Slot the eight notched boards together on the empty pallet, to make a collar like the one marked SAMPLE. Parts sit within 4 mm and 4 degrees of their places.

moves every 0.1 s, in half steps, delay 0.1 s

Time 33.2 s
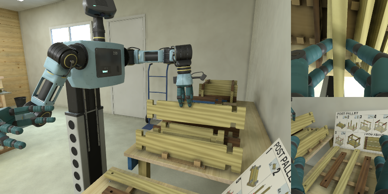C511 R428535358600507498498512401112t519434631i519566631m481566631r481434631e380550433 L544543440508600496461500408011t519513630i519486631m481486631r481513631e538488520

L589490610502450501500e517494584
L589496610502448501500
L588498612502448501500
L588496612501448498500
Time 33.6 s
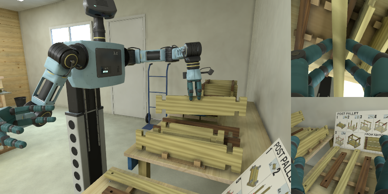C511 R428535358600507498498512401112t519434631i519566631m481566631r481434631e380550433 L559539458508600499490500401011t519513630i519486631m481486631r481513631e541487534

L587496614501450498500
L585496613501450498500
L582498614501450498500
L582498614500448500500
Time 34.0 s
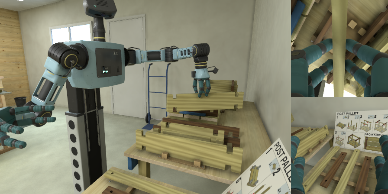C511 R428534358600507498498512401112t519434631i519566631m481566631r481434631e380550433 L574539476508600501518500402011t519513630i519486631m481486631r481513631e541487547

L580498615500448500500
L580496615502450501500
L577496616503450499500
L577496616503450499500
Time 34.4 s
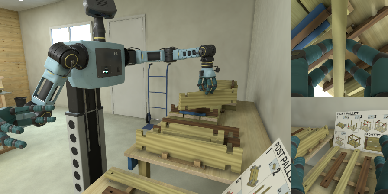C511 R428534358600507498498512401112t519434631i519566631m481566631r481434631e380550433 L587539494507600503545500411011t519513630i519486631m481486631r481513631e540488556

L575496615501450498500
L575496615501450498500
L575498615501450498500
L573500614501450498500
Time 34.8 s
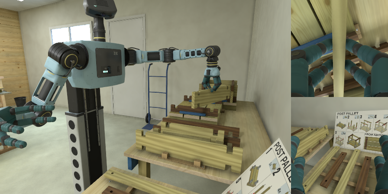C511 R428534358600507498497512401112t519434631i519566631m481566631r481434631e380550433 L599539512505600505568500426011t519513630i519486631m481486631r481513631e539488560

L570506612504450497500
L560514596504458497500t500474485i500540470m500541469
L544524573504468497500
L528524547501480498500
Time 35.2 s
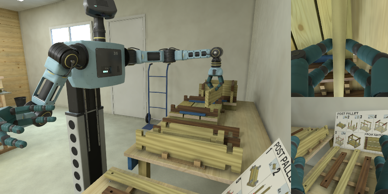C511 R428534358600507498497512401112t519434631i519566631m481566631r481434631e380550433 L610540528503600506583501445011t519513630i519486631m481486631r481513631e539488559

L513516524
L505506509
hold
hold
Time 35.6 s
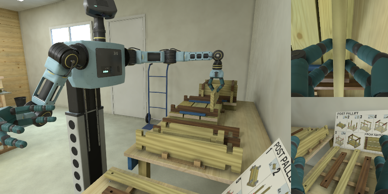C511 R428534358600507498497512401112t519434631i519566631m481566631r481434631e380550433 L615544536503600507589501455011t519513630i519486631m481486631r481513631e540490556

L496496498504500497500
hold
hold
L497496501500500500500
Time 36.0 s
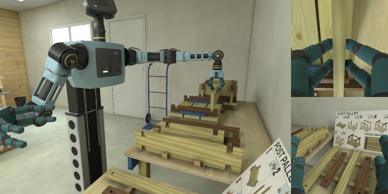C511 R428534358600507498497512401112t519434631i519566631m481566631r481434631e380550433 L615544536503600508589500455011t519513630i519486631m481486631r481513631e540490556

hold
hold
hold
L496500500502500501500
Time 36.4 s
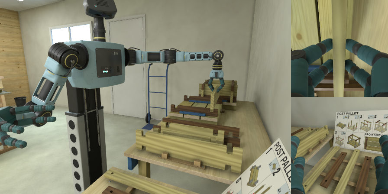C511 R428534358600507498497512401112t519434631i519566631m481566631r481434631e380550433 L615544536503600508589501455011t519513630i519486631m481486631r481513631e540490556

L493506501
L493518501504500502500
L494528499502500501500
L496534500
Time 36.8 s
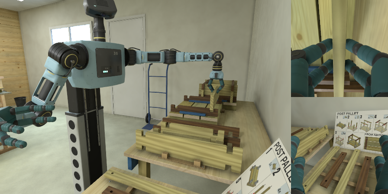C511 R428534358600507498497512401112t519434631i519566631m481566631r481434631e380550433 L614546536502600509589502455011t519513630i519486631m481486631r481513631e540490556

L498534499
L500526500
L501518498
L498514499
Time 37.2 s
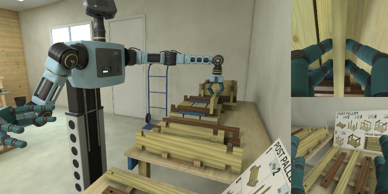C511 R428534358600507498497512401112t519434631i519566631m481566631r481434631e380550433 L615551536502600509589502455011t519513630i519486631m481486631r481513631e540492554

L498514499
L497516501
L497518501
L495516502
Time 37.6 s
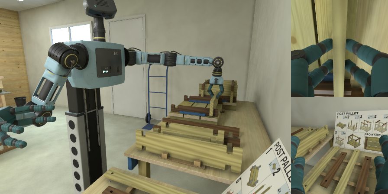C511 R428534358600507498497512401112t519434631i519566631m481566631r481434631e380550433 L615554536502600509589502455011t519513630i519486631m481486631r481513631e540494553

L495514502
hold
hold
hold
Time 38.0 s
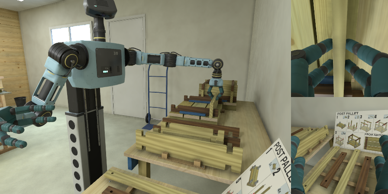C511 R428534358600507498497512401112t519434631i519566631m481566631r481434631e380550433 L614557536502600509589502455011t519513630i519486631m481486631r481513631e540495554

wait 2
L497500501t500486494i500523488m500524488r500477488
Lt500501500i500501500m500501500r500501500
L497498501t500502500i500498500m500498500r500502500
Lt500504500i500496500m500496500r500504500
Li500496500m500496500
hold
Lt500501500i500498500m500497500r500502500
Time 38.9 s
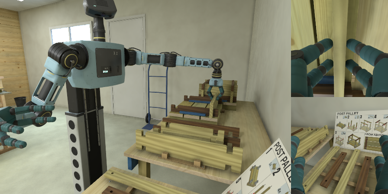C511 R428534358600507498497512401112t519434631i519566631m481566631r481434631e380550433 L614557536502600509589502455019t519518630i519482631m481482631r481517631e540495554

Lt500501501i500498500r500502500
L497486501t500502501r500502500
L497464501
L492438489504502497500
L480418468508508493500
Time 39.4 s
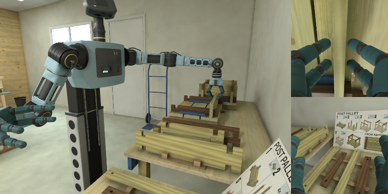C511 R428534358600507498497512401112t519434631i519566631m481566631r481434631e380550433 L614556536502600509589502455024t519520631i519480631m481480631r481520631e540494554

L466420441516514486500
L452442416521518479500e496468522
L443470399528522476500
L440492391529524472500
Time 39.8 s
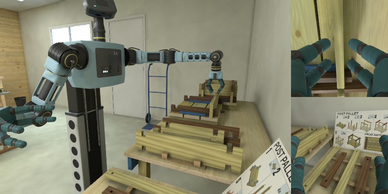C511 R428534358600507498497512401112t519434631i519566631m481566631r481434631e380550433 L611543528510598515587499450024t519520631i519479631m481479631r481520631e539489559

L439504388532526471500
L439508388532526471500
L439508388531526473500
L438508390529526472500
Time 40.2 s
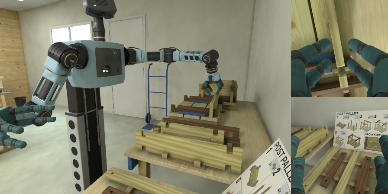C511 R428534358600507498497512401112t519434631i519566631m481566631r481434631e380549433 L602543511528591530579496438024t519520631i519479631m481479631r481520631e540487556

L438510390529528472500
L437510387529528472500
L432512384529530476500
L427512380528534480500
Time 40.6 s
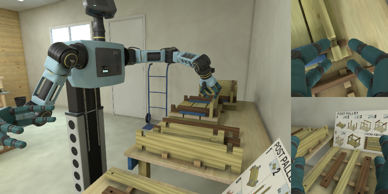C511 R428534358600507498497512401112t519434631i519566631m481566631r481434631e380549433 L593544493547580539568496427024t519520631i519479631m481479631r481520631e541488543

L421514379522538486500
L418514382518540495500
L415514387513542504500
L414514393509542513500
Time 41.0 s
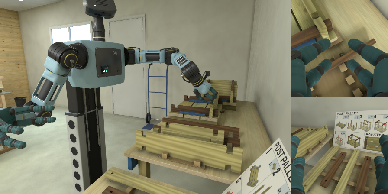C511 R428535358600507498497512401112t519434631i519566631m481566631r481434631e380549433 L582546474561569539552502415024t519520631i519479631m481479631r481520631e539490527

L415514401506542521500
L420514409500542527500
L424514418498540530500
L429512427497538534500
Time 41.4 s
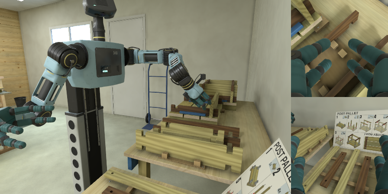C511 R428535358600507498497512401112t519434631i519566631m481566631r481434631e380549433 L568548456562573528531510405024t519520631i519479631m481479631r481520631e536491516

L431512431497538534500
L434510434496538536500
L435510433496538536500
L435510433498536537500
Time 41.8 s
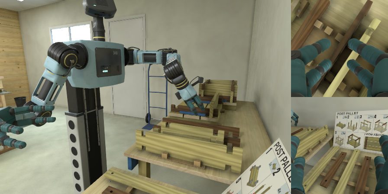C511 R428535358600507498497512401112t519434631i519566631m481566631r481434631e380549433 L557551444552584515508512401024t519520631i519479631m481479631r481520631e534491511

L432512434499536535500
L433512432497536534500
L433512432496536536500
L433512432496536536500
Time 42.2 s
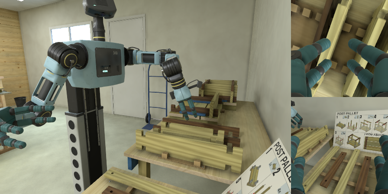C511 R428535358600507498497512401112t519434631i519566631m481566631r481434631e380549433 L548553434539592507489512401024t519520631i519479631m481479631r481520631e530493506

L433518432496536536500
L433526432495536533500
L442536441495530529500
L457544457497522521500
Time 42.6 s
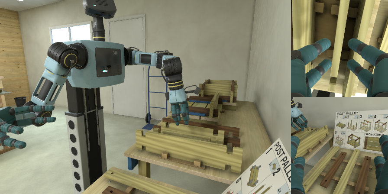C511 R428535358600507498497512401112t519434631i519566631m481566631r481434631e380549433 L535556421518598499465505406025t519520631i519479631m481479631r481520631e524496498

L473542473498514513500
hold
hold
hold
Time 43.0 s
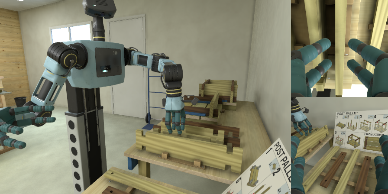C511 R428535358600507498497512401112t519434631i519566631m481566631r481434631e380549433 L529563415508600497456501410025t519520631i519479631m481479631r481520631e519500493

L498500504
hold
L498502504
L498516504
L497530505497500501500
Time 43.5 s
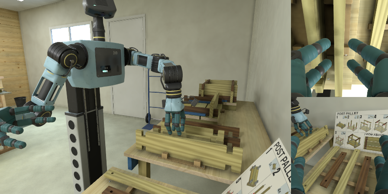C511 R428535358600507498497512401112t519434631i519566631m481566631r481434631e380549433 L529563415508600496455501411025t519520631i519479631m481479631r481520631e518500493

L497542505
L500544504
L500534504
Lt500494500i500505500m500506500r500495500
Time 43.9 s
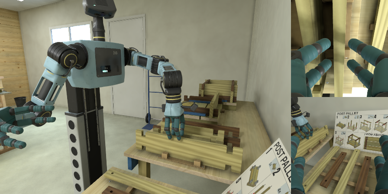C511 R428535358600507498497512401112t519434631i519566631m481566631r481434631e380549433 L529569415508600496455500411025t519520631i519479631m481479631r481520631e518503493

L498510504
Lt500494500i500505500m500506500r500495500
Li500506500m500506500r500495500
Lt500500499i500501500m500501500r500495500
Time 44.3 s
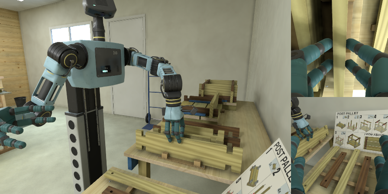C511 R428535358600507498497512401112t519434631i519566631m481566631r481434631e380549433 L529572415508600496455499411016t519516631i519483631m481483631r481517631e517504493

Lt500492497i500510496m500511496r500491497
Lt500481491i500526487m500527486r500475487
Lt500472484i500539474m500539473r500462474
Lt500471483i500541471m500542470r500460471
L498486504i500540471m500541470r500461472
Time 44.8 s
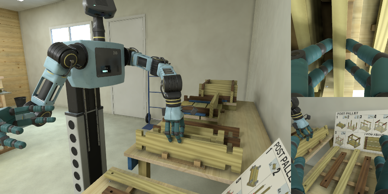C511 R428535358600507498497512401112t519434631i519566631m481566631r481434631e380549433 L529572415508600496455500411011t519513630i519486631m481486631r481513631e517504493

L498464504
L499432502
L501400503
L500372504
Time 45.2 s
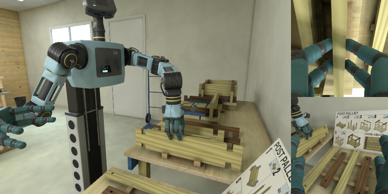C511 R428535358600507498497512401112t519434631i519566631m481566631r481434631e380549433 L529568415508600496455499411011t519513630i519486631m481486631r481513631e519502494

L500354504
L501348512500498500500
L505350522500494500500
L514366549500488500500
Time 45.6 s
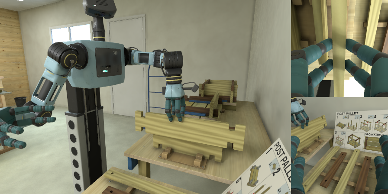C511 R428535358600507498498512401112t519434631i519566631m481566631r481434631e380549433 L529547415508600495455499411011t519513630i519486631m481486631r481513631e522493495

L527394582502478501500
L538430614502468501500
L546460634502462501500
L547482645502458501500
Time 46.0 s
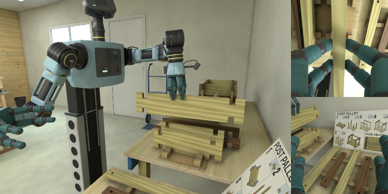C511 R428535358600507498498512401112t519434631i519566631m481566631r481434631e380549433 L532529425508600496464499407011t519513630i519486631m481486631r481513631e529485504

L546492647502458501500
L545498649502456501500
L545500649502456501500
L544500651502456501500
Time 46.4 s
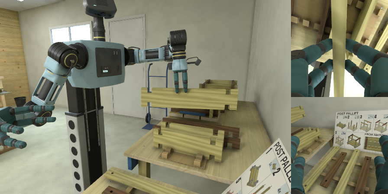C511 R428535358600507498498512401112t519434631i519566631m481566631r481434631e380549433 L540527447509600497486498401011t519513630i519486631m481486631r481513631e539485525

L542498650503456499500
L540498651503454499500t500473485
L540498651504454502500
L537500652504454502500
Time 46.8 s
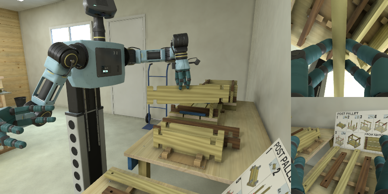C511 R428535358600507498498512401112t519434631i519566631m481566631r481434631e380549433 L546527468509600499507498400011t519513630i519486631m481486631r481513631e541487546

L535500651504454502500
L533498652502452501500
L533498652502452501500
L530498653502452501500
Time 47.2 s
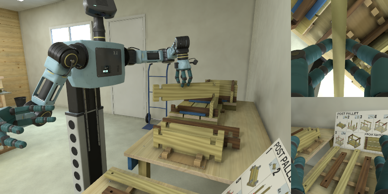C511 R428534358600507498498512401112t519434631i519566631m481566631r481434631e380549433 L553528494508600502535499406011t519513630i519486631m481486631r481513631e537488567

L530498653502450501500
L528498652503450499500
L526498653503450499500
L524498652503450499500
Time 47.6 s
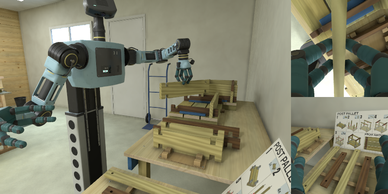C511 R428534358600507498498512401112t519434631i519566631m481566631r481434631e380549433 L557528515507600503556499417011t519513630i519486631m481486631r481513631e526488585

L524498652502448501500
L523506649502450501500
L522520642503452499500e427500553
L518540622503460499500e437502543
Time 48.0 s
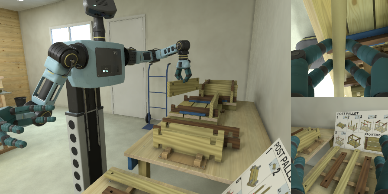C511 R428534358600507498498512401112t519434631i519566631m481566631r481434631e380549433 L562528541505600505578499438011t519513630i519486631m481486631r481513631e513488598

L512560593503470499500e451506532
L507572559503480499500
L502572532
L499558515
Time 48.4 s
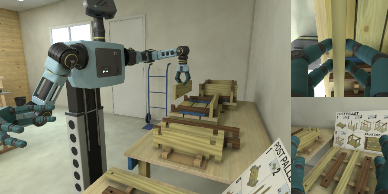C511 R428534358600507498497511401112t519434631i519566631m481566631r481434631e380550433 L565537558504600507589500454011t519513630i519486631m481486631r481513631e505488604

hold
Lt500474485i500541470r500461471
hold
hold
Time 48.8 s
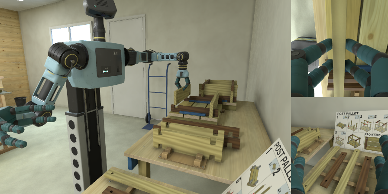C511 R428534358600507498497512401112t519434631i519566631m481566631r481434631e380550433 L565544560504600507590500455011t519513630i519486631m481486631r481513630e503488604

hold
hold
L496498498
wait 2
L496496498
hold
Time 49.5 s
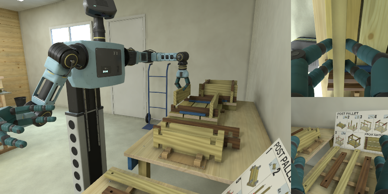C511 R428534358600507498497512401112t519434631i519566631m481566631r481434631e380550433 L565544560504600507590500455011t519513630i519486631m481486631r481513630e503488604

L498496499
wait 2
L500500500502500501500
L501504498504500502500
L501516498
L498526499
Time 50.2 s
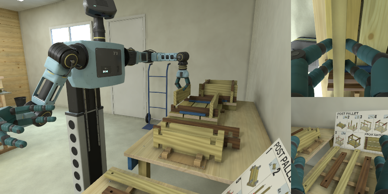C511 R428534358600507498497512401112t519434631i519566631m481566631r481434631e380550433 L565545560503600508590500456011t519513630i519486631m481486631r481513630e504488604

L498532499
L497532501
L495526502
L494520504
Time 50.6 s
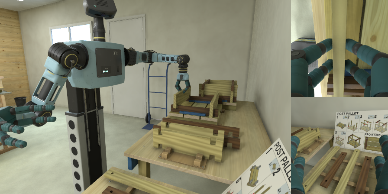C511 R428534358600507498497512401112t519434631i519566631m481566631r481434631e380550433 L565550560503600509589501455011t519513630i519486631m481486631r481513630e505489603

L495516502
L496514500t500474486m500541469
L498516499
L500518500
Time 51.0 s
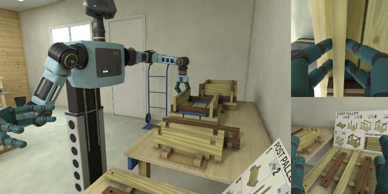C511 R428534358600507498497512401112t519434631i519566631m481566631r481434631e380550433 L565553560503600509589501455011t519513630i519486631m481486631r481513630e505489603

L500516500500500500500
L500514500
L498508499
hold
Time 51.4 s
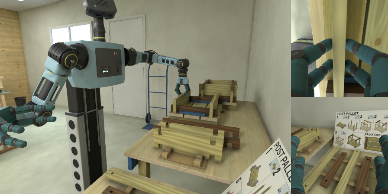C511 R428534358600507498497512401112t519434631i519566631m481566631r481434631e380550433 L565556560503600509589501455011t519513630i519486631m481486631r481513630e505489603

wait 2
L498500499t500486495i500524488m500524488r500478489
Lt500501500i500501500m500499500r500499500
Lt500502500i500498500m500498500r500502500
Lt500504500i500496500m500496500r500504500
Lt500506500i500494500m500494500r500506500
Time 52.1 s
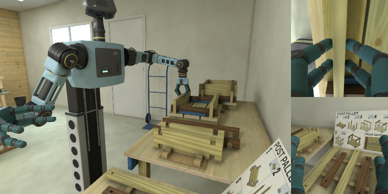C511 R428534358600507498497512401112t519434631i519566631m481566631r481434631e380550433 L565557560503600509589501455015t519515631i519484631m481484631r481515631e506489603

Lt500507500i500494500m500494500r500507500
Lt500504500i500496500m500496500r500505500
Li500499500m500499500r500502500
L499486502
